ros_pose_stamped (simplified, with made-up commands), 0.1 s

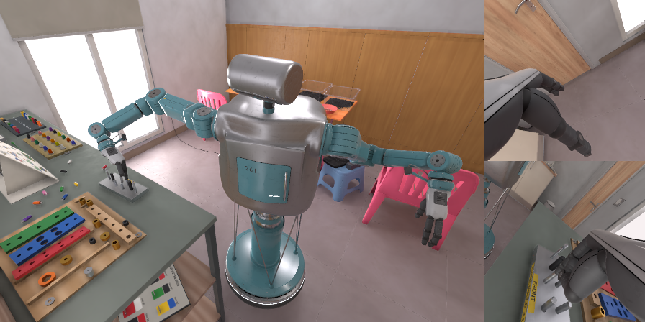R 239 -571 61, 14 22 -97, 50 83 26, 0, tips 21 44 80, 18 47 124, 6 44 74. L 144 542 50, 0 0 -100, -100 0 0, 96, tips 15 12 123, 21 -106 124, 4 -106 125. Base. Camera 832 165 676, -78 -28 -56, -33 94 -1
right_pose: {position: {x: 0.2393, y: -0.5712, z: 0.0613}, orientation: {x: 0.267, y: 0.955, z: 0.125, w: 0.038}}
right_gripper: {position: 0.0000}
right_thumb: {thumb_x: 0.0212, thumb_y: 0.0439, thumb_z: 0.0803}
right_index: {index_x: 0.0177, index_y: 0.0466, index_z: 0.1240}
right_middle: {middle_x: 0.0063, middle_y: 0.0438, middle_z: 0.0743}
left_pose: {position: {x: 0.1443, y: 0.5418, z: 0.0496}, orientation: {x: 0.707, y: -0.707, z: 0.001, w: 0.001}}
left_gripper: {position: 0.0960}
left_thumb: {thumb_x: 0.0152, thumb_y: 0.0120, thumb_z: 0.1231}
left_index: {index_x: 0.0212, index_y: -0.1057, index_z: 0.1242}
left_middle: {middle_x: 0.0041, middle_y: -0.1062, middle_z: 0.1253}
base: {forward: 0.0000, left: 0.0000, turn_left: 0.000}

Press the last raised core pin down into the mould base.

right_pose: {position: {x: 0.2372, y: -0.5738, z: 0.0432}, orientation: {x: 0.268, y: 0.955, z: 0.121, w: 0.035}}
right_thumb: {thumb_x: 0.0215, thumb_y: 0.0443, thumb_z: 0.0808}
right_index: {index_x: 0.0166, index_y: 0.0477, index_z: 0.1240}
right_middle: {middle_x: 0.0063, middle_y: 0.0438, middle_z: 0.0742}
left_pose: {position: {x: 0.1447, y: 0.5405, z: 0.0506}, orientation: {x: 0.707, y: -0.707, z: 0.000, w: 0.000}}
